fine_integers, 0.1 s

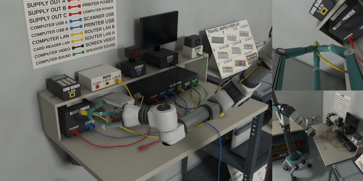R 672 -67 1023, 99 1 -16, -16 -7 -98, 3, tips 0 -10 200, 7 2 200, -7 1 200. Base. Camera 107 860 1621, 35 -84 -42, -93 -38 -1
67171,-6726,102341,-13918,12828,-11716,307,0,-1021,19993,680,173,19995,-652,90,20013,0,0,0

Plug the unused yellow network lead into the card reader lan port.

69087,-8211,103353,-12620,14310,-13317,0,0,-639,19957,-242,-189,19634,169,-316,19698,-11,-3,0
